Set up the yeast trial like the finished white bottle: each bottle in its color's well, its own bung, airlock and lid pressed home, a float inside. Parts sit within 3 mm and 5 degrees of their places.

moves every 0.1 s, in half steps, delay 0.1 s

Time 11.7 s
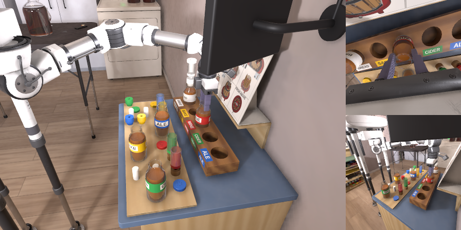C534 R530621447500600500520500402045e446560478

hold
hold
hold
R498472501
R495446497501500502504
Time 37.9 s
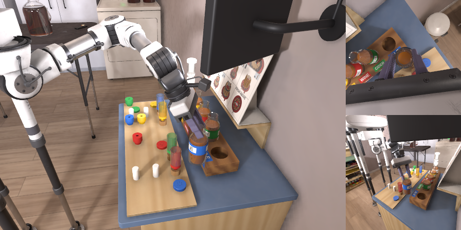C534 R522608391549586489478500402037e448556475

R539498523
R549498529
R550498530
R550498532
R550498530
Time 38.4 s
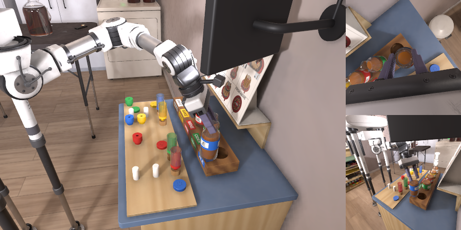C534 R533608398549586489478500402037e449557475

R544500526
R536506522
R521514512
R506520505
R498524501
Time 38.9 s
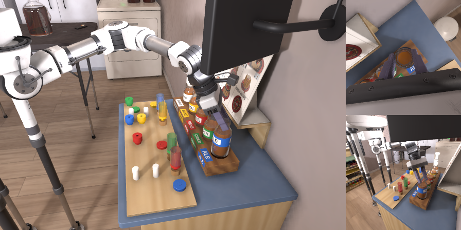C534 R542611403549586489478500402037e451561473

R498526501
R500526500
R500524500
R498520501
R498514501
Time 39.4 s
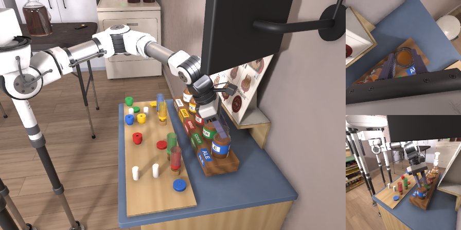C534 R542619403549586489478500402037e451564474

hold
hold
R500498500
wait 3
R500500500500500500514
R500502500
hold
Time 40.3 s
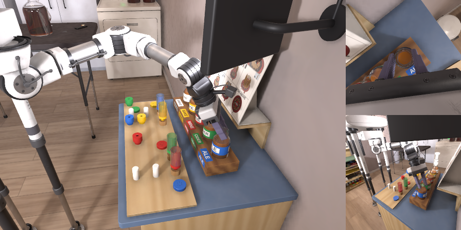C534 R542619403549586489478500402037e451564474

hold
R500502500
hold
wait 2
R500474500
R494452502501500502503
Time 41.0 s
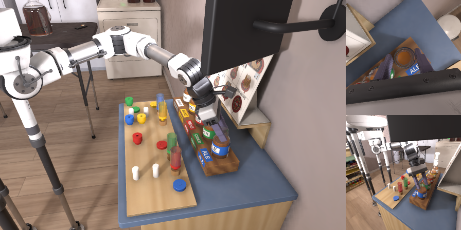C534 R542619403549586489478500402051e451564474

R473456508502498506500
R452474515503496510500
R433494521502492514500
R418506526503490516500
R412514528504492518500
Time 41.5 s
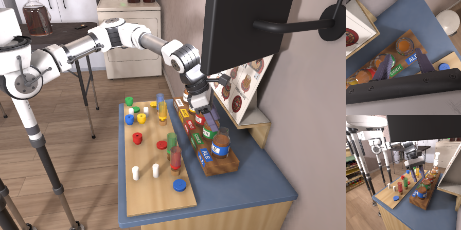C534 R530612407542590493482500402054e444557478

R412518528502492518500
R412522528502492518500
R412524528502492520500
R412526528502492520500
R412526528502492518500
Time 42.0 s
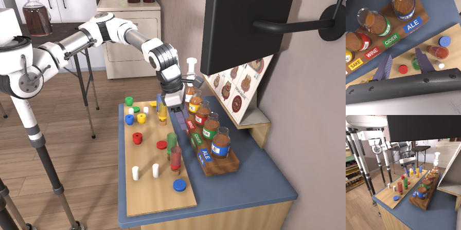C534 R506617414527596497490500400054e433555486

R412528528502490518500
R414530527502490518500
R416532527502492518500e457512524
R416534527502492518500
R418540526500492519500
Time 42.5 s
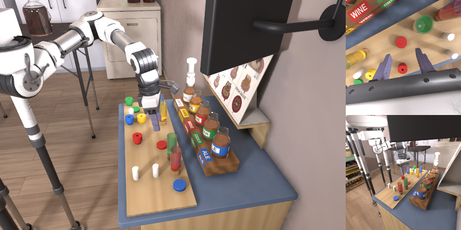C534 R482625421511599500498500400054e421557493

R426544524499492517500
R445546518500496513500
R468542510500498506500
R487526506501498504500
hold
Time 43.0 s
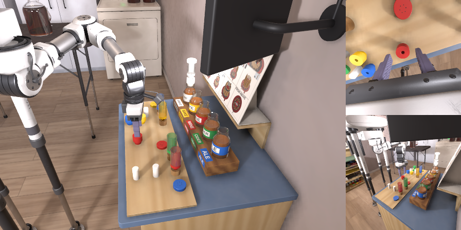C534 R467635426501600500503500400054e414561496

hold
hold
R500512500
R500528500
R500540500
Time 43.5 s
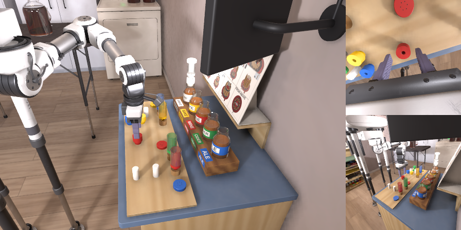C534 R467638426500600500504500400054e415562496

R500544500
R500528500
R500510500
hold
R500500500500500500476
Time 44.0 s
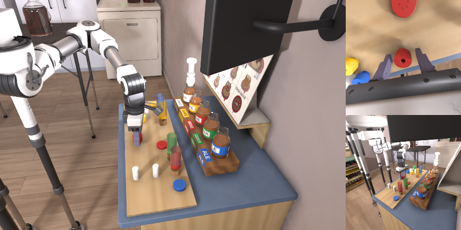C534 R467645426500600500504500400054e416565496

hold
hold
hold
hold
hold
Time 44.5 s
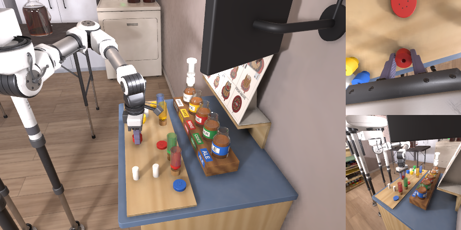C534 R467645426500600500504500400031e416565496

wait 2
R509474503500500500497
R521448508499498498500
R544434513500496500500
R565432519500496500500
R579434523500494500500
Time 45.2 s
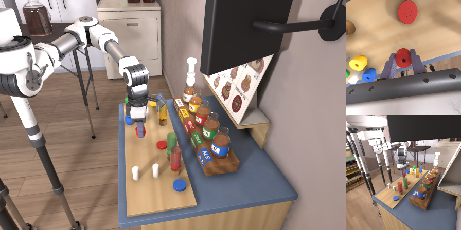C534 R474634428500600500506500400031e417559495

R583438524500492500497
R586442525500494500497
R588444527499494498497
R588446527499494498497
R588448527500492500500
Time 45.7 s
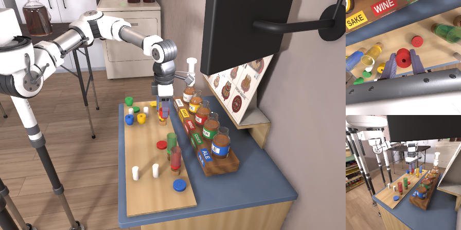C534 R497618436500600500512500401030e428554489

R588452527500492500497
R590454526499494498500
R591458528501494497500
R586468527502494499497
R567494521500494500500
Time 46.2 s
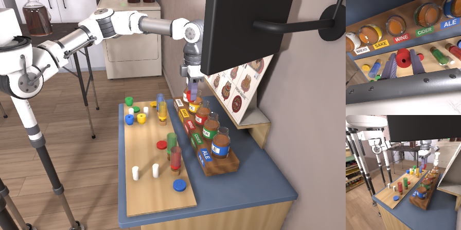C534 R522605444500600500518500402029e442551479

R544514513
R521516508501498497500
hold
hold
hold
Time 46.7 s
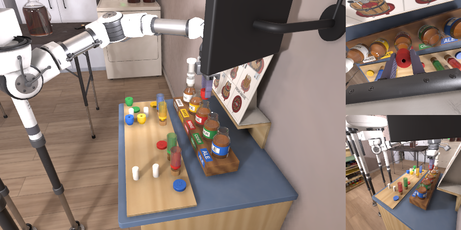C534 R530607446500600500521500402029e446553476

R493478498
R484454497
R467436494
R453434492
R460444492
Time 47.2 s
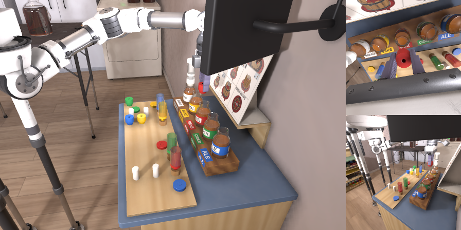C534 R525596445501600500521500402029e441547478

R475460493
R489480497
R497494499
hold
hold
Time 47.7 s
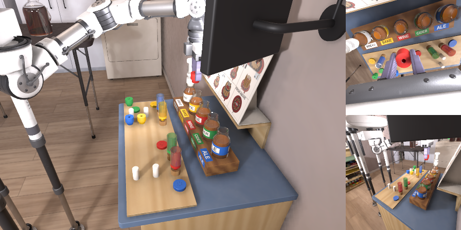C534 R520589444501600500521500402029e439544478

R493478498
R484454497
R467438494
R455434491501500502500
R460444492
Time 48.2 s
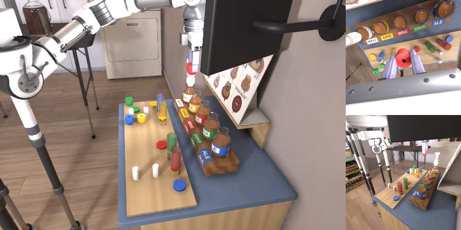C534 R514577443500600500521500402029e435538479

R475460493
R489480497
hold
hold
hold
R513518502
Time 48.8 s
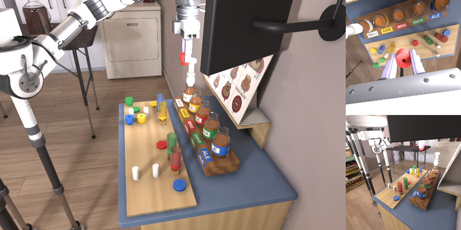C534 R511572442500600500521500402029e433535478

R525538507
R538558509
R545570509
R547576510
R547578510
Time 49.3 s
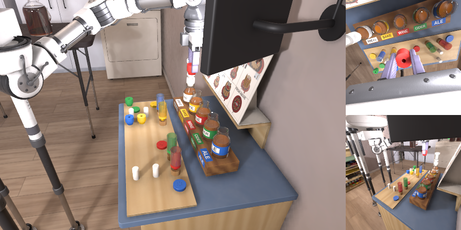C534 R519585444499600500521500402029e440544478

R547578508
R543574509
R532562507
R518548503
R507526502
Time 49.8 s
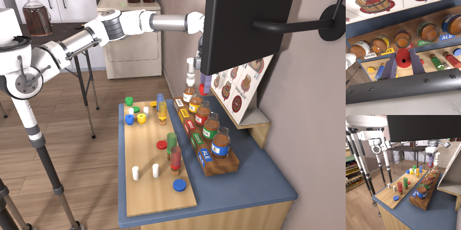C534 R529604446499600500520500402029e446552476

hold
R500498500
hold
hold
R500500500500500500506
R501506502500500500504
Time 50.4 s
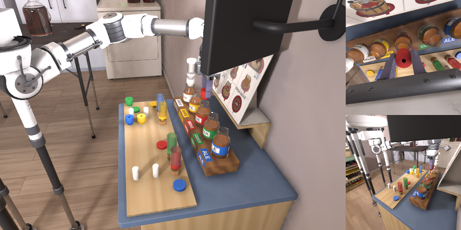C534 R530607446500600500521500402032e447554476

R501516504
R501524504
R500526500
R500524500
R500520500500500500504
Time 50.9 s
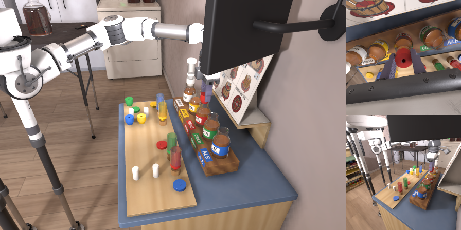C534 R531613447500600500521500402032e447557476

R498512501500478500500
R498504501500438500500
R500500500499412498500
R500500500499406498500e497484499
R500500500498404501500
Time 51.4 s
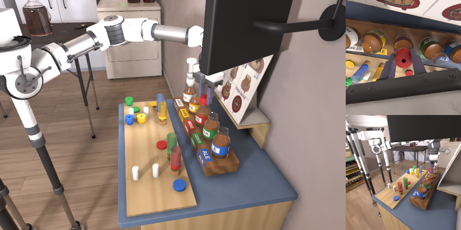C534 R530614447500600500570500429032e446555477

R499500498498402501500
R499508498498424501500
R500522500500464500500
R500534500
R504542499
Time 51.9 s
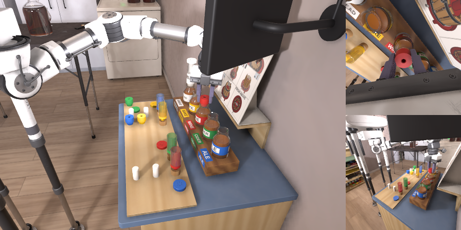C534 R530615447500600500596500474033e446554476

R504540499
hold
R504540499
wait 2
R503520501
R499504503500498500500
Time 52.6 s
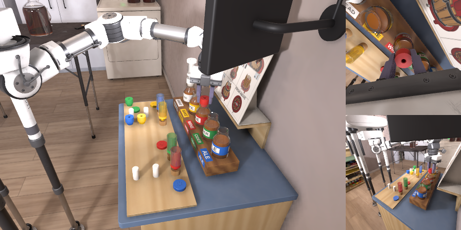C534 R530615447500600499597500474032e446554476

R498500501500488500500
R498500501500478500500
R500500500500484500500
hold
hold
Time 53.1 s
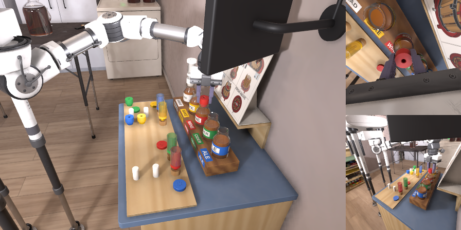C534 R529615447500600500599500485032e445553477

R500500500500500500517
hold
hold
hold
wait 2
R498472501
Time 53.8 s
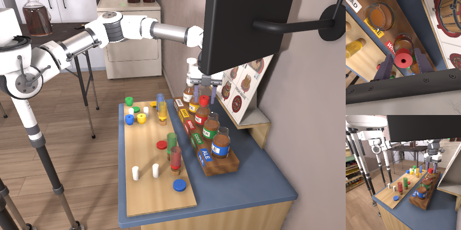C534 R529615447500600500599500485049e445553477

R494446502500500500504
R477446514
R456462527
R435484540
R421500548
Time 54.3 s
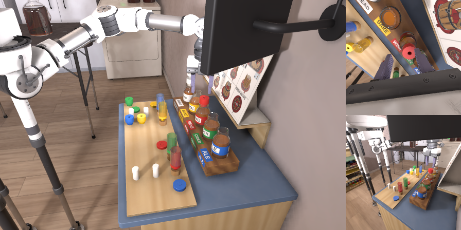C534 R523604451500600500599500485053e436547482

R416512552e414488546
R414520554e413492542
R416524552e413502538
R418526551e414508534
R418530551503498501500e413510530
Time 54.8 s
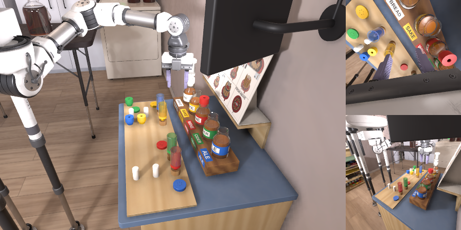C534 R499609464500600499599500485053e412547493

R416530552e411508524
R418532551
R418534551
R418534551
R420536551
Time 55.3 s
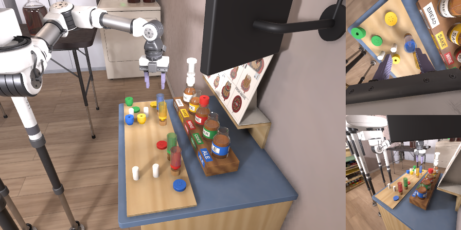C534 R476617478500600500599500486053e387550498

R419538549
R419540549
R423544548
R428550546
R446550534
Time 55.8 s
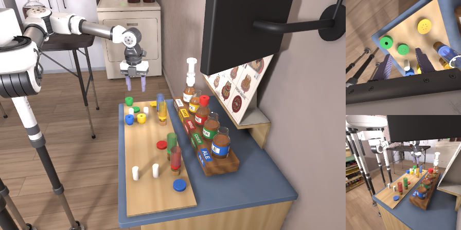C534 R455629491500600500599500486053e365556497

R466544519
R486526509
hold
hold
hold
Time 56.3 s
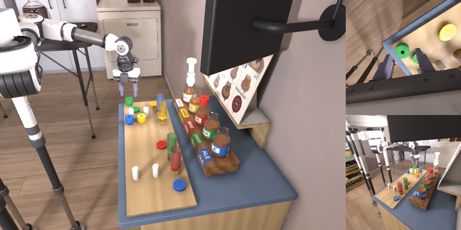C534 R449636495500600500599500486053e361559496

R498514501
R498530501
R500542500
R500544500
R500528500
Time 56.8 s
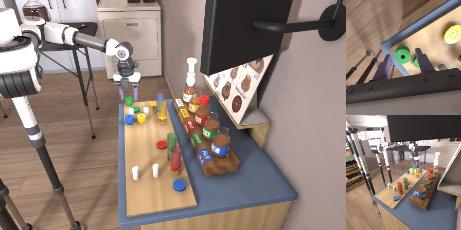C534 R448643495500600500599500486053e362562497

R500508500
hold
R500500500500500500476
hold
hold
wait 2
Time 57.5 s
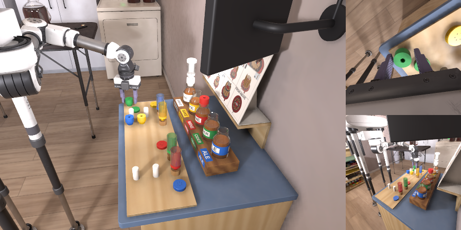C534 R448645495500600500599500486034e362563497

hold
hold
hold
R501472497500500500497
R508444493
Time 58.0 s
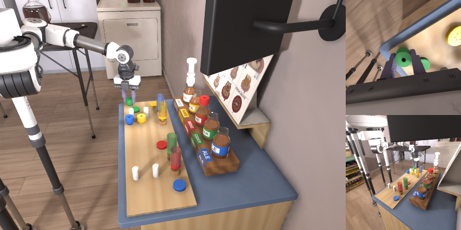C534 R448645494500600500599500486031e362563497

R525426479
R542420466
R554426453500500500497
R565436446500500500497
R572448442500500500497
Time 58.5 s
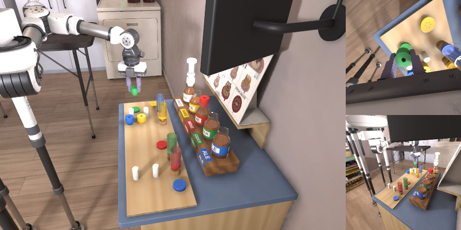C534 R460623485500600500599500486030e373552498

R575456438500500500497
R579462437
R578466435500500500497
R578470435
R580474435
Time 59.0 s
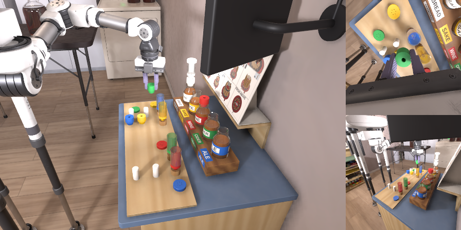C534 R482613468500600501599501486029e398546496

R580478435
R579478433497500499497
R580480435
R582480434
R581482432
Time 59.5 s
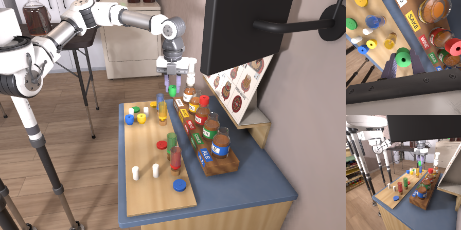C534 R504607451500600500599500486029e423544488

R579484433
R580486435
R582488434
R581492432
R576500436
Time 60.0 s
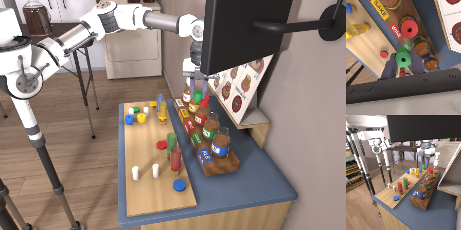C534 R524604434499600500599501486029e442545476

R558514452
R539524471
R519518488
hold
hold
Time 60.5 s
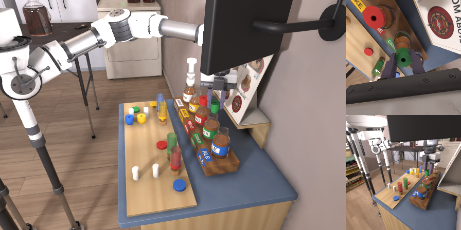C534 R536607425500600500599500486030e456549464

hold
R499508503500500500504
R497518503
R497526503500500500504
R498526501
